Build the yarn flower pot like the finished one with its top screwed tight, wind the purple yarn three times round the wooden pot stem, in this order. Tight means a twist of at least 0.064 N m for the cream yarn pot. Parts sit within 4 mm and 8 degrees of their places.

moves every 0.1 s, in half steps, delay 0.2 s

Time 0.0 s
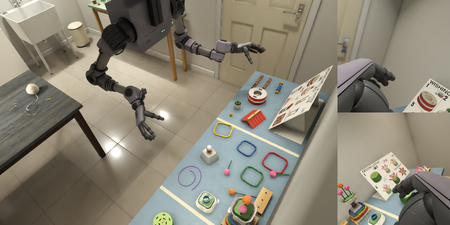C547 R462709424578555468464497407096t515488623i526605624m505606625r484606622l460602603e371689514 L613709550565551444427522436096t515512623i526395624m505394625r484394622l460398603e501704610

hold
Rt500499500i500502499
Rt500492497i501510495m500506497r500503499l500501500
Rt500483491i502519489m500513492r499510495l499506496
Rt500479487i503524482m500521485r498519488l497514490
Rt500482487i502519485m500520484r498519486l495520482
Rt500490491i501511488r498517485
Rm500507493r499509491
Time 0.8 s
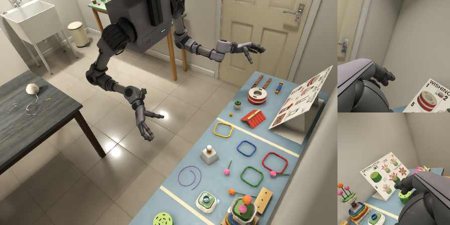C547 R462709424578555468464497407096t515469613i528624614m505623615r483620614l459610598e371689514 L613709550565551444427522436096t515512623i526395624m505394625r484394622l460398603e501704610

Rm500503497r499505495
Rt500501500i500499501m500501500r500499500l499503496
R504500498499498502500t500504503i499495505m500496505r501495505l501496505
R512500497496494505500t500506504i499494506m500492508r501492508
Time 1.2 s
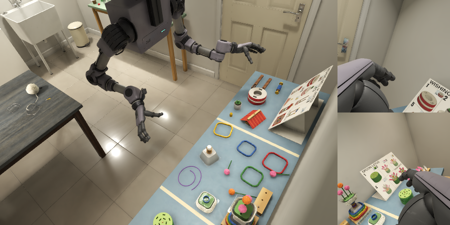C547 R462709424578555468464497407096t515463607i529632605m505633605r481632603l456620588e371689514 L613709550565551444427522436096t515512623i526395624m505394625r484394622l460398603e501704610

R525502493491488508500t500505504i499494505m500492507r500496504
R538504489488482513500t500504505i499493505m500494504r501495504
R548506486484476518500t500504505i500496502m500499500r500496503
R553504485480474520500t500515507i499490505m500495501
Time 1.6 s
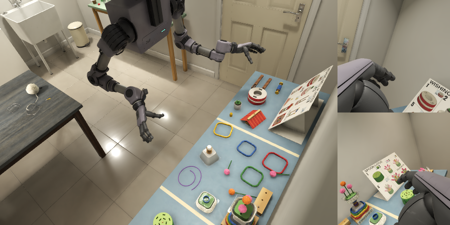C547 R466710424577557471470491405096t515469611i528625611m505625613r482626609l457615593e376692513 L613709550565551444427522436096t515512623i526395624m505394625r484394622l460398603e501704610

R553504485480472520500t500500501i500499501m500498502
R552506486480474520500t500507503i500497502m500498501
R552506486480472520500t500515507i500493503m500496502
R553508489480474520500t500498499i500501500m500501500
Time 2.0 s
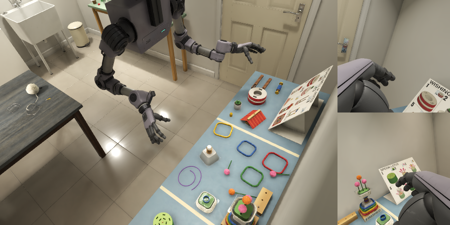C547 R476711420573564477491476403096t515476618i527619615m505622615r482622612l457615593e386699510 L613709550565551444427522436096t515512623i526395624m505394625r484394622l460398603e501704610

R551510488479474519500t500491496m500501501
R553510489479472519500i501506497m500502500
R550510490479472519500
R550508490477474518500
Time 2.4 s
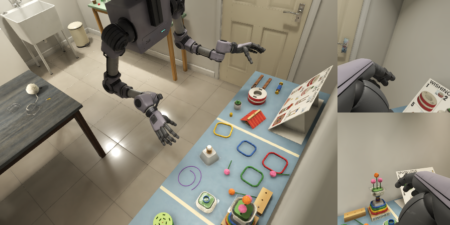C547 R487713418568571480513462408096t515475618i527619615m505622615r482622612l457615593e396704506 L613709550565551444427522436096t515512623i526395624m505394625r484394622l460398603e501704610

R552510491477474518500
R552512491477474518500
R550512492477472518500
R550512492477472518500
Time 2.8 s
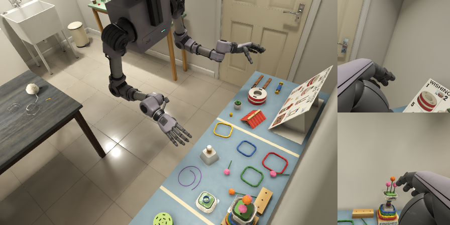C547 R497715416562576481535452420096t515472616i528621614m505622615r482622612l457615593e405707502 L613709550565551444427522436096t515512623i526395624m505394625r484394622l460398603e501704610

R552512494477472518500
R551512495477474518500
R551512495477474515500
R549512494477472515500
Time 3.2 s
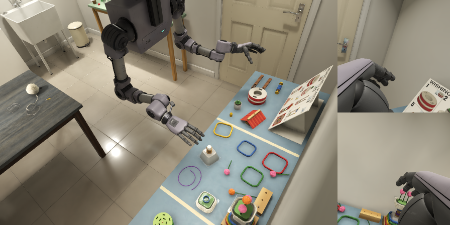C547 R508718414556581480555446437096t515472616i528621614m505622615r482622612l457615593e414709497 L613709550565551444427522436096t515512623i526395624m505394625r484394622l460398603e501704610

R549514494477472515500
R548514496477472515500
R547516500477472515500
R547516497477472515500
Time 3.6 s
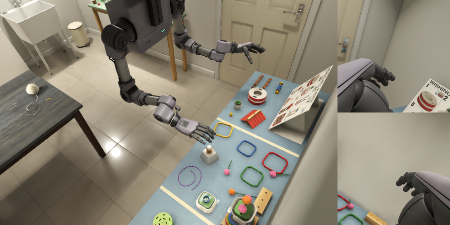C547 R518721413551583476572444459096t515472616i528621614m505622615r482622612l457615593e423710491 L613709549565551444427522436096t515512623i526395624m505394625r484394622l460398603e501704610

R547516497478472513500
R547514497478472513500
R544514498478472513500
R544514498478470513500
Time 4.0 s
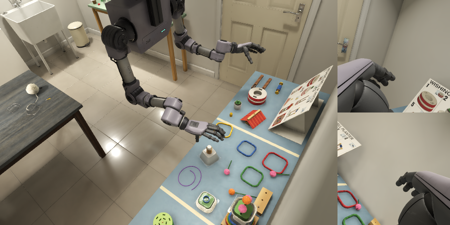C547 R528724412547584472583447483096t515472616i528621614m505622615r482622612l457615593e431709486 L613709549565551444427522436096t515512623i526395624m505394625r484394622l460398603e501704610

R542516497477470511500
R542516497477472511500
R541516498477472511500
R541516498479470512500
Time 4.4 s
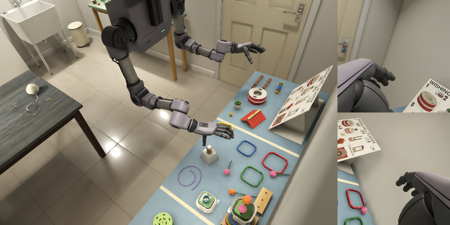C547 R537728411546583468589455509096t515472616i528621614m505622615r482622612l457615593e439707480 L613709549565551444427522436096t515512623i526395624m505394625r484394622l460398603e501704610

R540516497476470512500
R540516497477470511500
R538516499477470511500
R536516499480470510500
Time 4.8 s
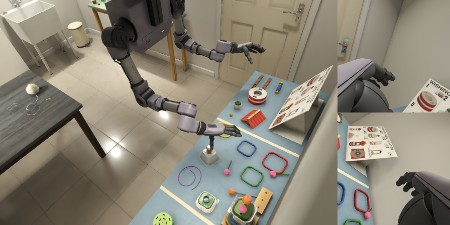C547 R545731410546581464587466535096t515472616i528621614m505622615r482622612l457615593e448704474 L613709549565551444427522436096t515512623i526395624m505394625r484394622l460398603e501704610

R536516499478468509500
R534516498478470509500
R532516497478470509500
R530514497480472510500
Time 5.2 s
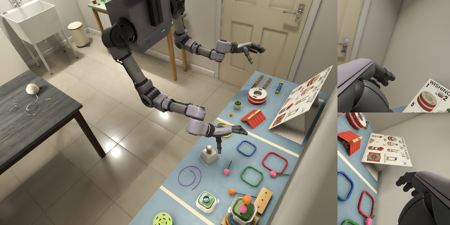C547 R553734410548579462579479558096t515472616i528621614m505622615r482622612l457615593e456700469 L613709550565551444427522436096t515512623i526395624m505394625r484394622l460398603e501704610

R524510498484476508500
R516506499489484504500
R510504500494492501500
R503502500499496502500
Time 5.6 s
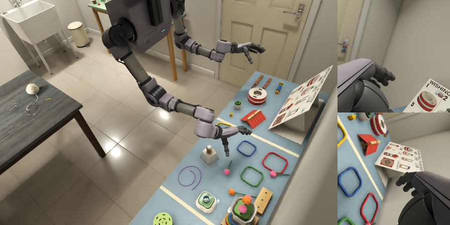C547 R558737409551577461568492573096t515472616i528621614m505622615r482622612l457615593e463695465 L613709550565551444427522436096t515512623i526395624m505394625r484394622l460398603e501704610

R500500500
R500500500500500500500
hold
hold
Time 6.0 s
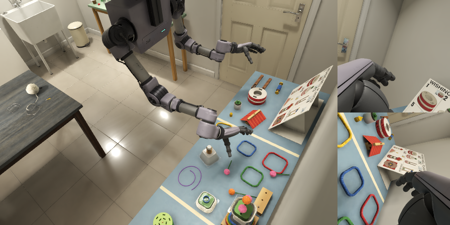C547 R559737409551577461566494575096t515472616i528621614m505622615r482622612l457615593e464694465 L613709549565551444427522436096t515512623i526395624m505394625r484394622l460398603e501704610

B502503499
B508511497
B517522494
B526533490
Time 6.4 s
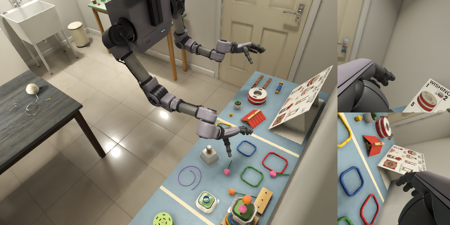C547 R559737409551577461566494575096t515472616i528621614m505622615r482622612l457615593e465694465 L614709549565551443427522436096t515512623i526395624m505394625r484394622l460398603e503704610

B532542488
B537549486
B539552485
B541553484
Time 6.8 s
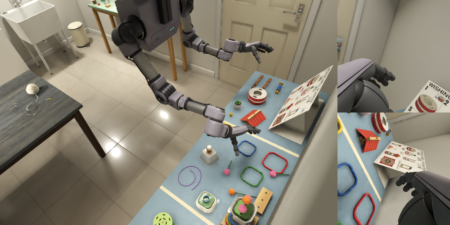C547 R573737410550576460568494573096t515472616i528621614m505622615r482622612l457615593e482694469 L631709549563551442425522438096t515512623i526395624m505394625r484394622l460398603e524704613

B538550486
B536547487
B530540489
B523530491
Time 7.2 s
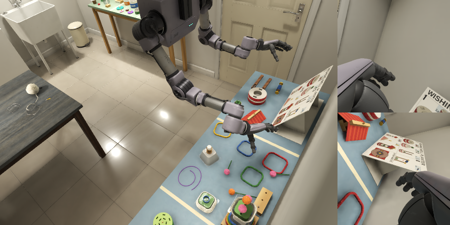C547 R593737411549576458571494570096t515472616i528621614m505622615r482622612l457615593e505694474 L657709547561551439422522441096t515512623i526395624m505394625r484394622l460398603e553704616

B514519494
B506508497
hold
hold
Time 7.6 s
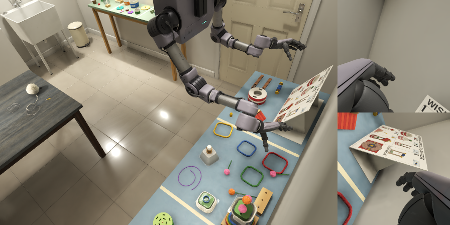C547 R605737412548576457573494568096t515472616i528621614m505622615r482622612l457615593e515694476 L672709546559551438421522443096t515512623i526395624m505394625r484394622l460398603e566704617

hold
hold
hold
R500504500 L500504500
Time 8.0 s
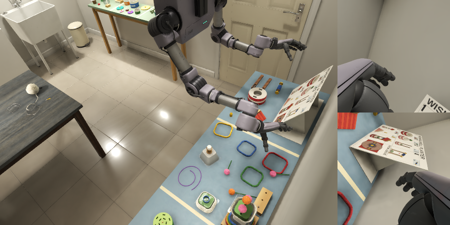C547 R604737412548577457573494568096t515472616i528621614m505622615r482622612l457615593e514694476 L671709546559551438421522443096t515512623i526395624m505394625r484394622l460398603e565704617

R500514500e500514500 L500514500e500514500
R500530500e500532500 L500530500e500532500
R500546500e500546500 L500546500e500546500
R500554500e500546500 L500554500e498546499
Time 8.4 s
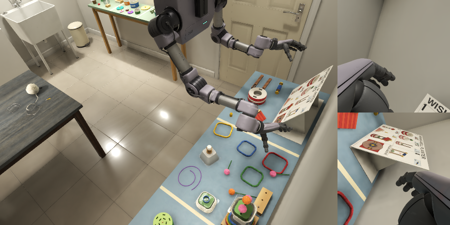C547 R604740411548577457573494568096t515472616i528621614m505622615r482622612l457615593e515697476 L671712546559551438421522443096t515512623i526395624m505394625r484394622l460398603e565707617

R500554500e500544500 L500554500e497546500
R500548500e500542500 L500548500e497544500
R500544500e500544500 L500546500e500544500
R500540500e500544500 L500542500e500544500
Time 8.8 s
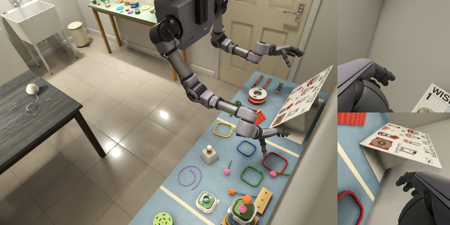C547 R604751412547577457573494568096t515472616i528621614m505622615r482622612l457615593e515706476 L671723546559551438421522443096t515512623i526395624m505394625r484394622l460398603e565716617

R500540500e500542500 L500540500e500542500
R500544500e500544500 L500542500e500542500
R500542500e500544500 L500542500e500544500
R500534500e500544500 L500536500e502542501
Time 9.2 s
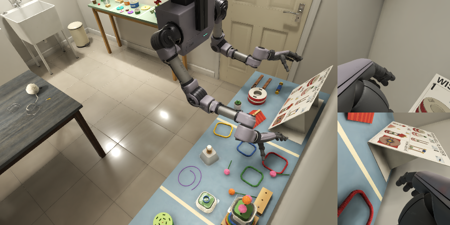C547 R604760412547577457573494568096t515472616i528621614m505622615r482622612l457615593e515715476 L671732546559551438421522443096t515512623i526395624m505394625r484394622l460398603e565725617

R500524500e500538500 L500524500e503538502
L500510500
hold
hold
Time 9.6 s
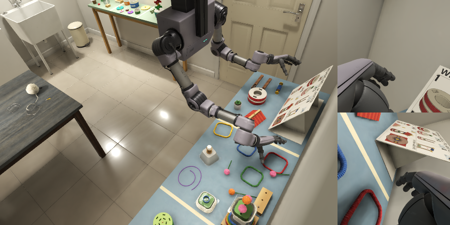C547 R604765412547577457573494568096t515472616i528621614m505622615r482622612l457615593e515723476 L671737546559551438421522443096t515512623i526395624m505394625r484394622l460398603e565732617

hold
R500502500
R501504498
R504510498
R511522496
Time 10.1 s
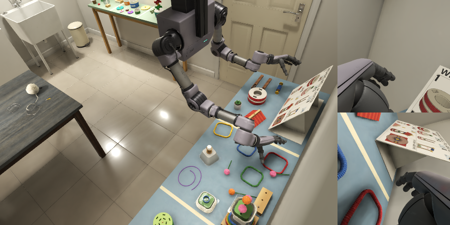C547 R604765412548577457573494568096t515472616i528621614m505622615r482622612l457615593e515722476 L671737546559551438421522443096t515512623i526395624m505394625r484394622l460398603e565732617

R519538491
R523550489
R520552490
R516548492
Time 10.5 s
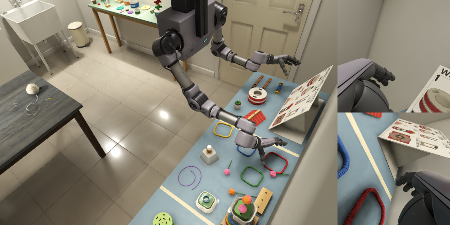C547 R607771410547577457573494568096t515472616i528621614m505622615r482622612l457615593e518719472 L671737546559551438421522443096t515512623i526395624m505394625r484394622l460398603e565732617

R509538494
R505528496
R501518498
R501510498
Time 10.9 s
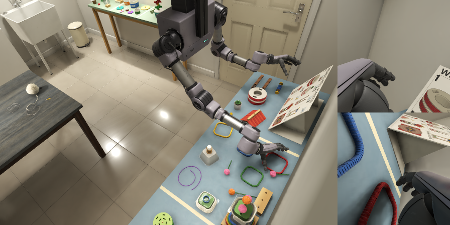C547 R610780409547577457573494568096t515472616i528621614m505622615r482622612l457615593e522713468 L671737546559551438421522443096t515512623i526395624m505394625r484394622l460398603e565732617

hold
hold
hold
hold
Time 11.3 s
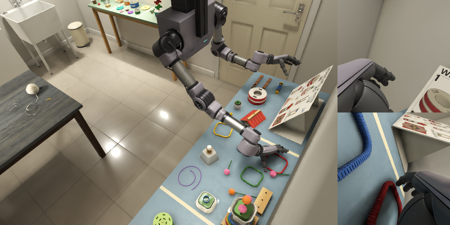C547 R610782408548576456573494568096t515472616i528621614m505622615r482622612l457615593e523712466 L671737546559551438421522443096t515512623i526395624m505394625r484394622l460398603e565732617

Rt500502501i500499501m500498502r500497502l501497502
Rt500506502i499496504m500494505r501494504l501494505
Rt500509503i499492506m500491506r501491506l502492506
Rt500511505i499490507m500489507r501489507l502492505
Rt500510505i499489507m500489506r501489506l502492505
